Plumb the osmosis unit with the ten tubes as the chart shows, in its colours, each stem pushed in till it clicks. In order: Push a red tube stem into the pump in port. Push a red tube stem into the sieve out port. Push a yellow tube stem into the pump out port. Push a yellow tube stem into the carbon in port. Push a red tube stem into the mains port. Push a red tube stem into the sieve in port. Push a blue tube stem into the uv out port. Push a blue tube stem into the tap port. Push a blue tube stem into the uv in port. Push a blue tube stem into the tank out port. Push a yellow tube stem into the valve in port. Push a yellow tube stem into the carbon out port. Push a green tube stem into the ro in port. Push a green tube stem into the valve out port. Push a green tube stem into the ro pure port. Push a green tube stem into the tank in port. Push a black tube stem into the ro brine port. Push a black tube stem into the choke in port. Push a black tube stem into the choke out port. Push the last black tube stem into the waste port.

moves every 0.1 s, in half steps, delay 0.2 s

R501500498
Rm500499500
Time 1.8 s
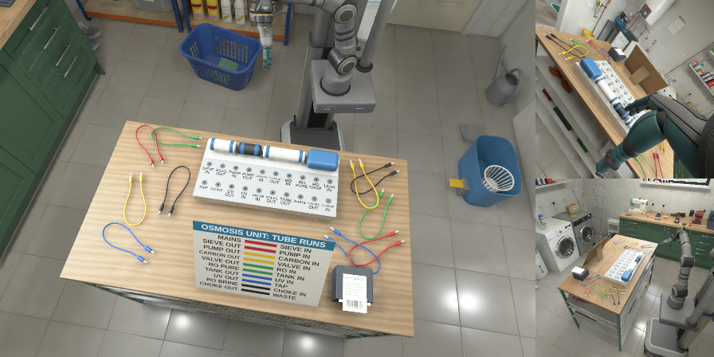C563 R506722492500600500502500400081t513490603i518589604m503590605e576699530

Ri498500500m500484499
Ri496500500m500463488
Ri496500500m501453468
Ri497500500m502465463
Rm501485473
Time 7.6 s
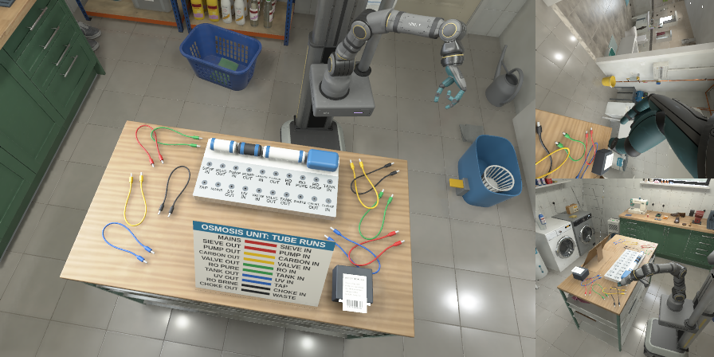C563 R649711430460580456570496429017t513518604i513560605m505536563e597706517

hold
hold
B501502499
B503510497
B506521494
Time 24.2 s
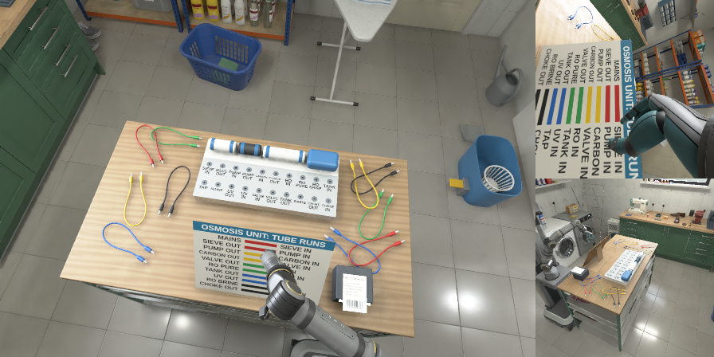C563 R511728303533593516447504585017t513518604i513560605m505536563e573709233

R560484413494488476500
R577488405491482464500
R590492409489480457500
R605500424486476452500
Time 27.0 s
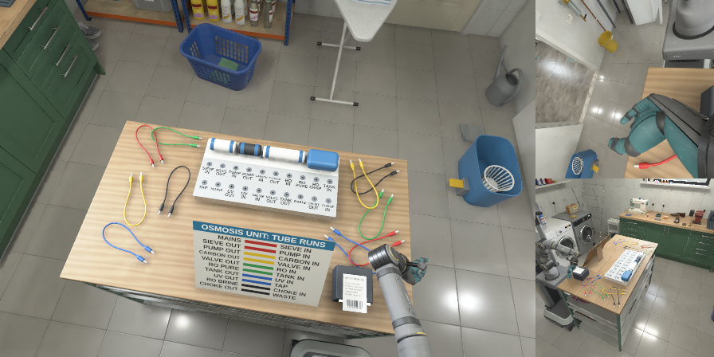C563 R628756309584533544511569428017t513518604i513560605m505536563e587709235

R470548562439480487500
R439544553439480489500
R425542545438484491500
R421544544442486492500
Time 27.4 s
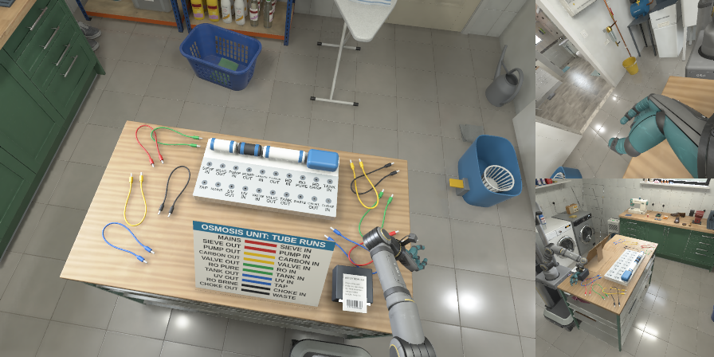C563 R628765320582542540526536410017t513518604i513560605m505536563e586719252

R425552545452490495500
R447564541470494498500
R472572532
R495566519
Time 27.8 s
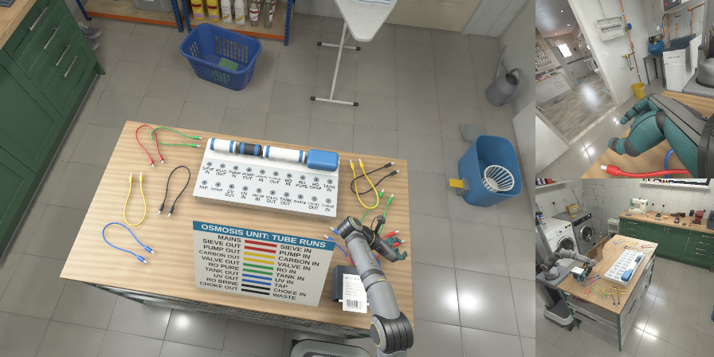C563 R615774327581550531534503406017t513518604i513560605m505536563e580733264

R507552510
R509530505500500500500
R506514502
hold
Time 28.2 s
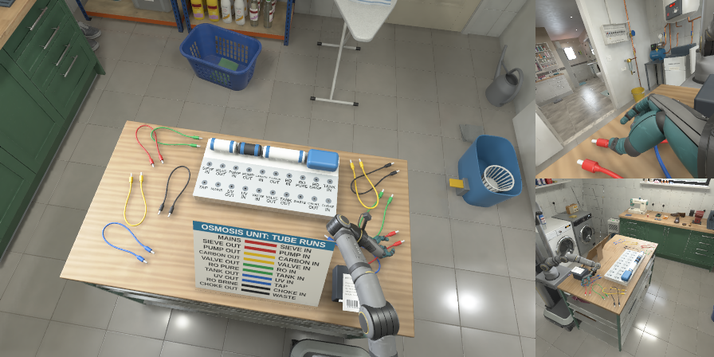C563 R613785331581551530534500406017t513518604i513560605m505536563e579740268

hold
hold
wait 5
R525510507
R548522516501498498500
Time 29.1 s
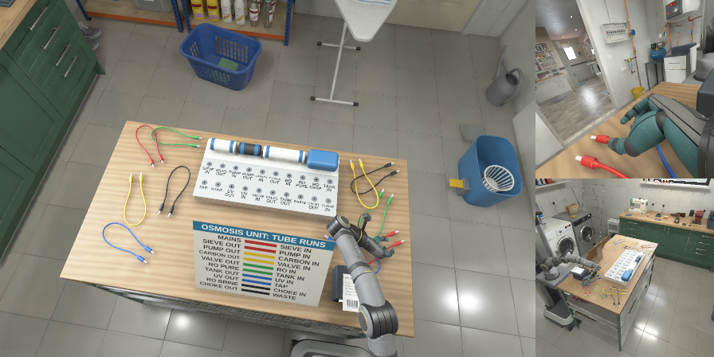C563 R613786331581551529534500406017t513518604i513560605m505536563e579741268

R559534519
R549534516
R533530509
R519522505
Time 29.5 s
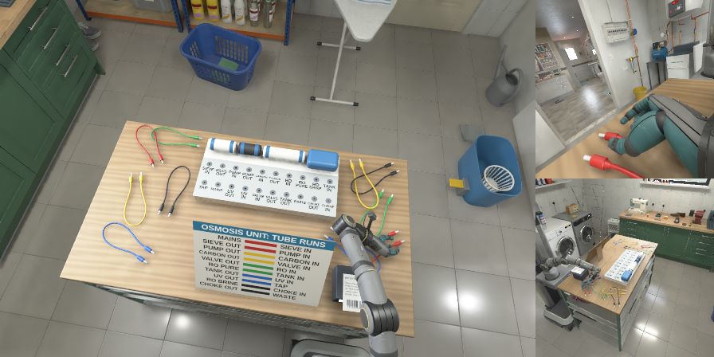C563 R621791334581551530535500406017t513518604i513560605m505536563e582745271

R510518503
R504514501
hold
R500506500
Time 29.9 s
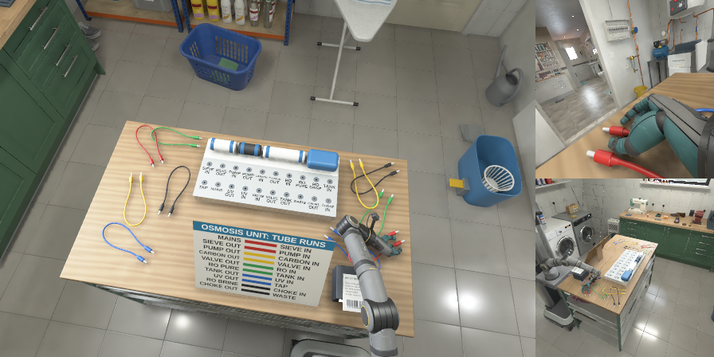C563 R624794335581550530535500406017t513518604i513560605m505536563e583747272

hold
Rt498500500i499501500
Rm501501499
Rt498503500i499498500
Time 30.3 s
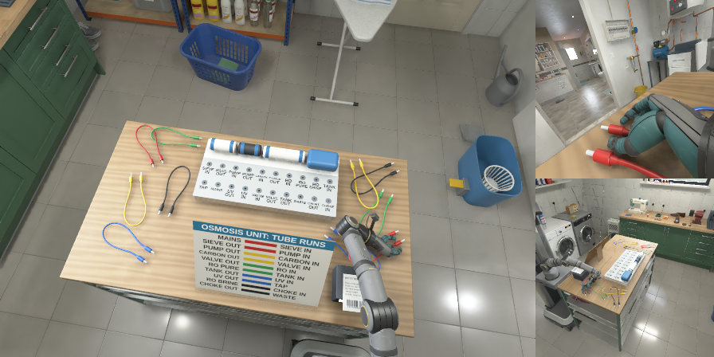C563 R624795334581550530535500406017t514518604i514559605m505536563e583747272

Rt499505500i499496500
hold
Rt498505500i499495500m499500501
Rt499504500i500494500
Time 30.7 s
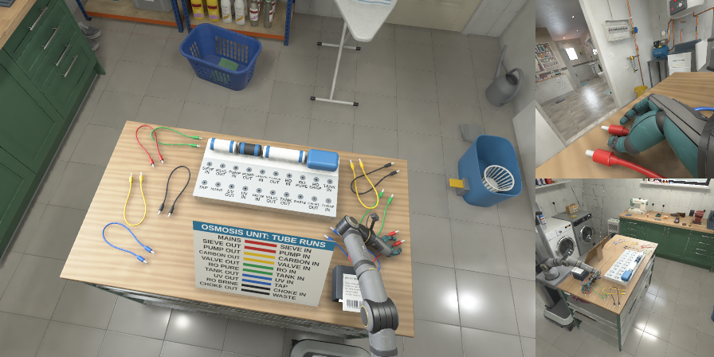C563 R624795334581550530535500406014t514522604i513559606m506537562e583747272

Rt499504500i500493499
Rt499504500i500492499
Rt499505500i500492499
Rt498505500
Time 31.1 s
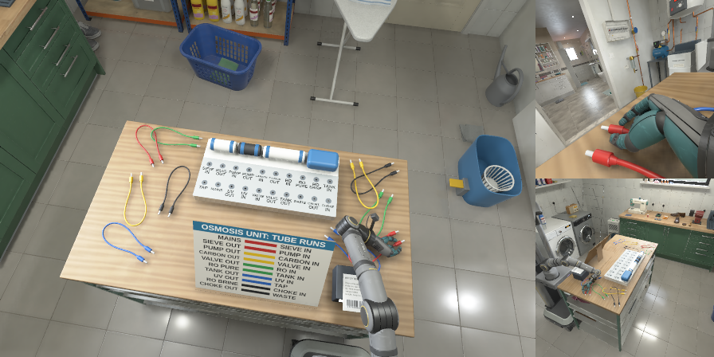C563 R624795334581550530535500406007t514525605i514554606m505537562e583747272

Rt498505500i500494500
Rt499505498i500494498
Rt500515495i502484495m500500498
Rt501524490i504476489m500500497
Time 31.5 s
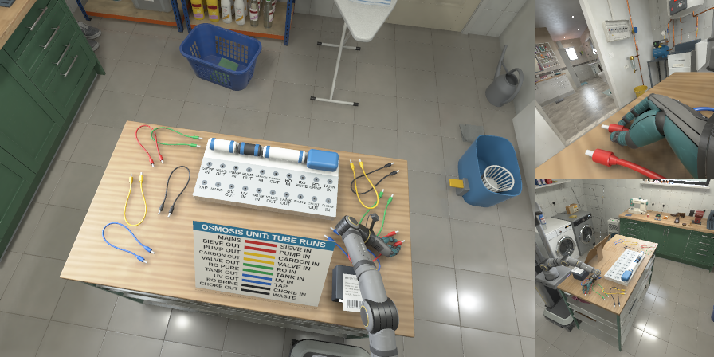C563 R624795334581550530535500406004t514528605i514551606m505537563e583747272

Rt501525489i504474488
Ri504475488m500500497
hold
Rm500500497
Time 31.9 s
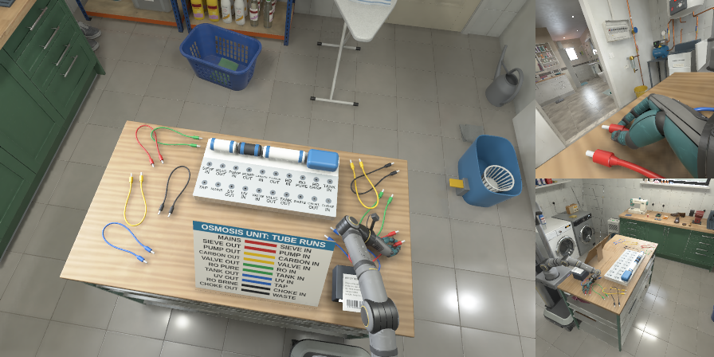C563 R624795334581550530535500406001t514529605i514549606m505537560e583747272

hold
hold
Rm500500498
hold
hold
Rm500500498
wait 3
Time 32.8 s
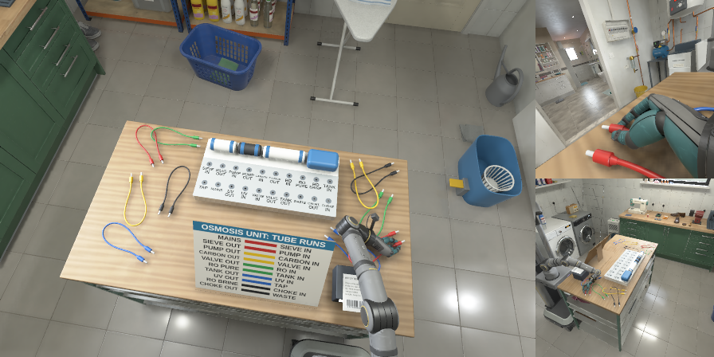C563 R624795334581550530535500406001t514530605i514550606m505537554e583747272

hold
R499482502
R499462502503502503500
R498458499522506502500
R499474496541512501500t501518493i503481492m500501499
R495490495558516502500t500512496i502487495
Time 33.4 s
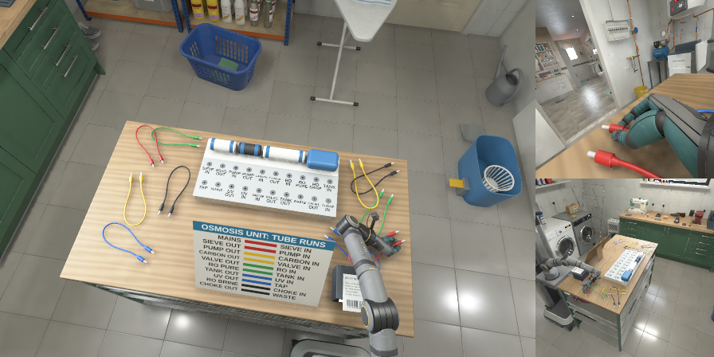C563 R623791335581550530534501406001t514530605i513549606m505537554e583745271

R494494492561520505500i500487495
R490494491563522505500t503512496
R489494488562524507500t504514496i501485495
R487494488562526507500t504513496i501487495
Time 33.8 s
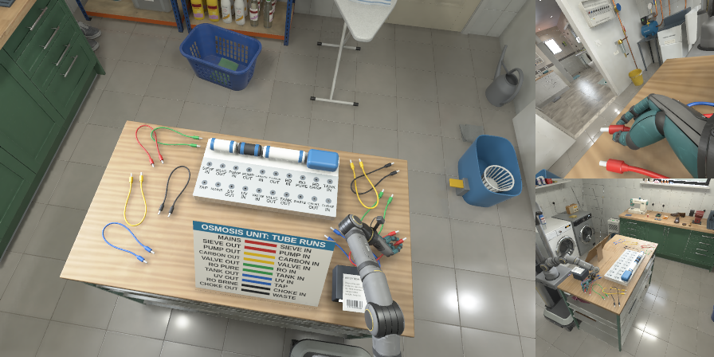C563 R623788334584540537525533409002t511529605i514550606m505538553e583737267

R485492487562528509500
R485492487559530511500
R483490487557532512500
R483490485557534512500
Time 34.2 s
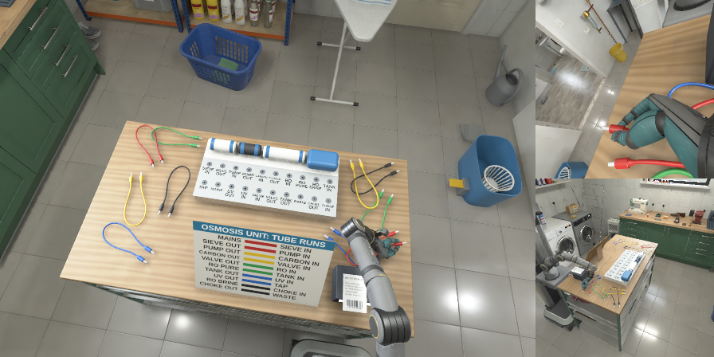C563 R620787332588530537509566425003t514529605i513550606m505538553e584730263

R482488484556536514500
R480488484554538513500
R480486484554540515500t502514495i503486495
R480486484552540515500t501513496i502487496
